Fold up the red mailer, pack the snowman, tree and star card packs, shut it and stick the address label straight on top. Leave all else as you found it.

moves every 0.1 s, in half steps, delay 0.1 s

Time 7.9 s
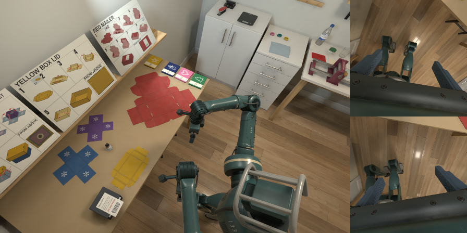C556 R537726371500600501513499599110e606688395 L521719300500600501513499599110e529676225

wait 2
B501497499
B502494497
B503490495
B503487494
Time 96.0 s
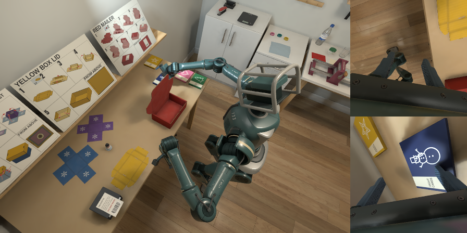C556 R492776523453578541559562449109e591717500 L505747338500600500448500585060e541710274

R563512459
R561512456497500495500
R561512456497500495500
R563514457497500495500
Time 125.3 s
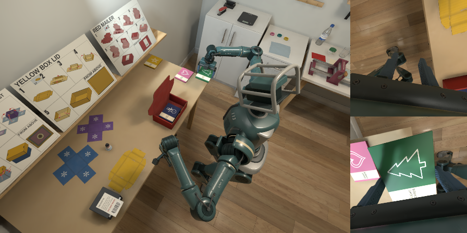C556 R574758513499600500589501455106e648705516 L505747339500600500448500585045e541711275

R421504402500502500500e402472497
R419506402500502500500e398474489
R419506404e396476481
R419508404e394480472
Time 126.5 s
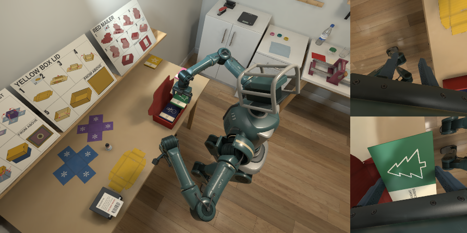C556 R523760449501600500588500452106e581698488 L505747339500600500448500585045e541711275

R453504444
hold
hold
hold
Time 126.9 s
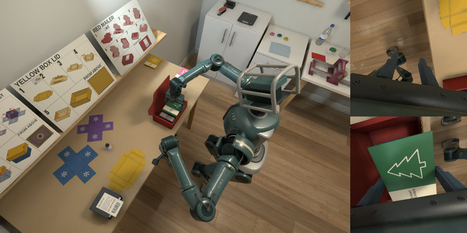C556 R515761439500600500588500452106e576698481 L505747339500600500448500585045e541711275

hold
hold
R481510512
R465522521
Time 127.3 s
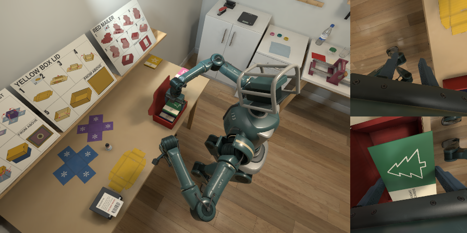C556 R514761440500600500588500452106e576698481 L505747339500600500448500585045e541711275

R469538518
R484546509500500500500
R495554503
R498558500
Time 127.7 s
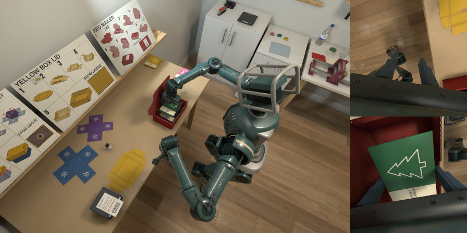C556 R509769443500600500588500452106e573703479 L505747339500600500448500585045e541711275

R500562500
R500560500
R500544500
R500526500
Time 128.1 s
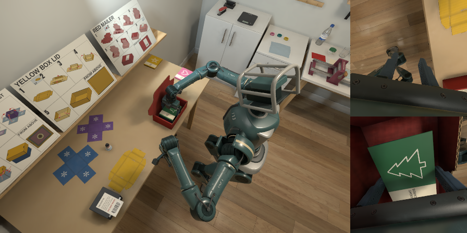C556 R509783443500600500588500452106e572711479 L505747339500600500448500585045e541711275

hold
R500502500
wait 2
R500500500500500500510
hold
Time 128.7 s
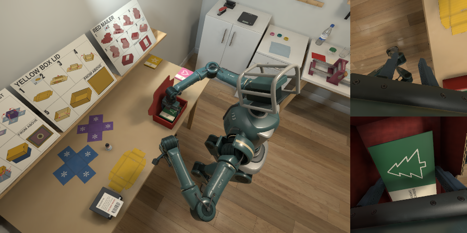C556 R509784443500600500588500452106e572712479 L505747339500600500448500585045e541711275

hold
hold
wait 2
R500492500
R500478500
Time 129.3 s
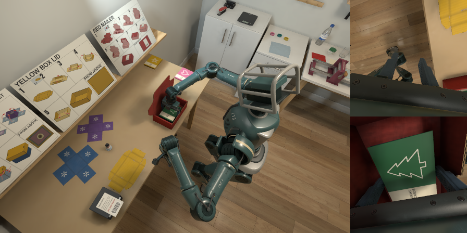C556 R509784443500600500588500452110e572712479 L505747339500600500448500585045e541711275

R500454500
R500432500
R505416497
R512412494
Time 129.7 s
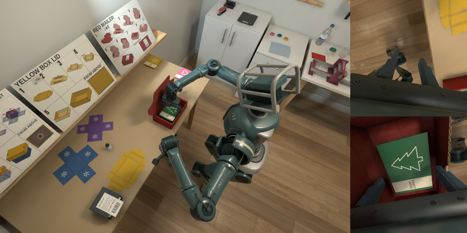C556 R509773443500600500588500452110e573707479 L505747339500600500448500585045e541711275

R533418491
R559430491e532448530
R586452493
R607480499
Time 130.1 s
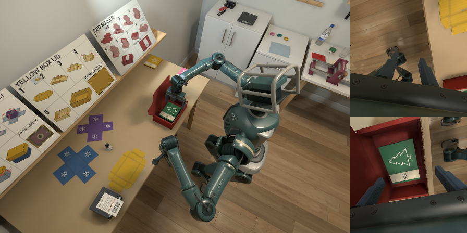C556 R518756441500600500588500452110e577697483 L505747339500600500448500585045e541711275

R616498503
R620502504
R622502503
R622502505
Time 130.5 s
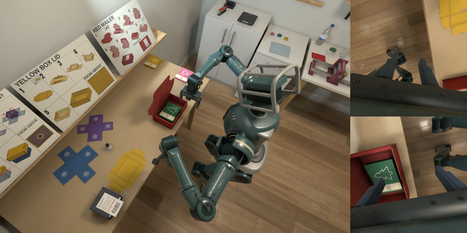C556 R543755441499600500588500452110e590692495 L505747339500600500448500585045e541711275

R593502505500500498500
R547502500e524490512
Re506492501
hold
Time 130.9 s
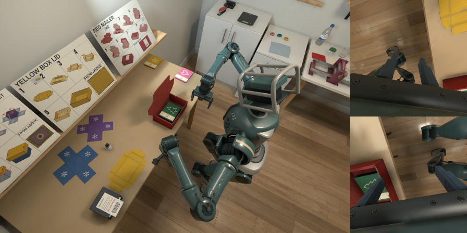C556 R558755441500600500588500452110e601691502 L505747339500600500448500585045e541711275

hold
B504499500
B516498500
B532495501
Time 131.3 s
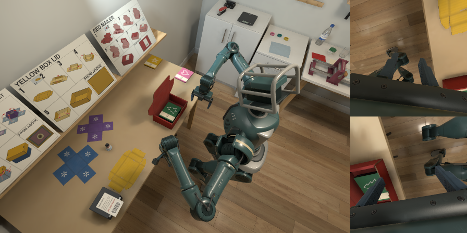C556 R558755442500600500588500453110e600691503 L504747340500600500448499585045e541711275

B545493501
R497502503 B552492501
B553492501
B547493501
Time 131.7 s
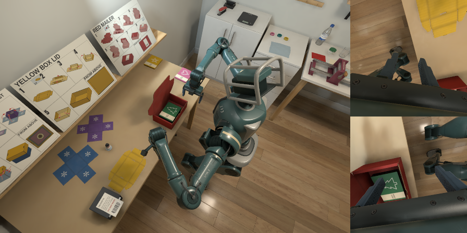C556 R542755454500600500588499453110e586691513 L489747351500600500448500585045e527711285

B536494501
B520497500
hold
hold
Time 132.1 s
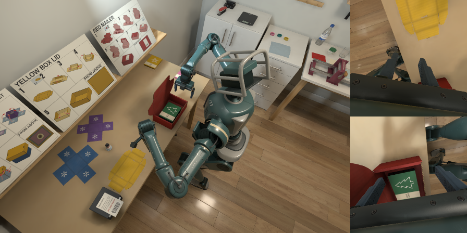C556 R531755462501600499588499453110e573691523 L478747359500600500448500585045e514711295

hold
hold
hold
hold
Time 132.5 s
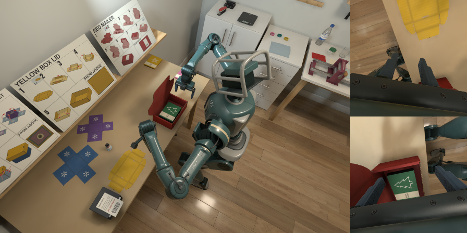C556 R531755461500600500588499453110e573691522 L479747359500600500448500585045e515711294

R517496545506502510500
R532492587513504517500
R541490608514504522500
R539490607514504522500
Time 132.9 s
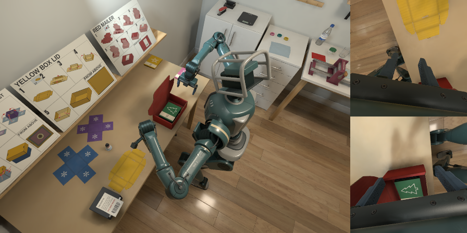C556 R536754473492600505587509452110e582691527 L479747359500600500448500585045e515711294

R538492607516506520500e629524537
R534492606516506520500e622530521
R515490608518504522500e612536513
R492492607517506524500
